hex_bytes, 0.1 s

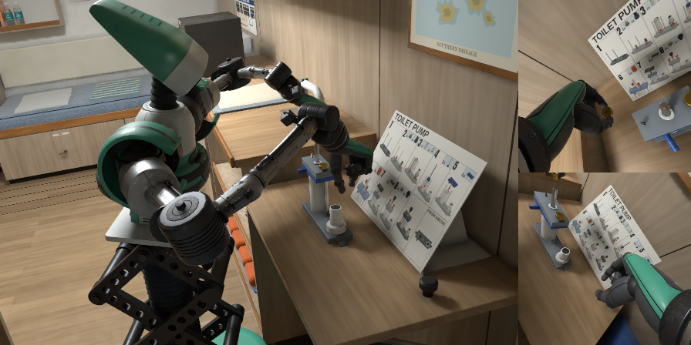R 148 508 981, 0 100 -1, 72 1 70, 10, tips 15 29 124, 15 65 125, 7 43 74, -10 40 66, -22 39 59. L 126 533 1369, 1 100 0, -96 1 -28, 10, tips 15 -30 124, 15 -65 125, 7 -45 63, -10 -42 56, -22 -42 51. Base. Camera 1550, -4 42 91, 100 10 0

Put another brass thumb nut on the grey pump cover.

800800800800800800E648008008008008008008008008008008008008008008008668797F281281E734FFF800800800800800800800800800800800800800800800800800800
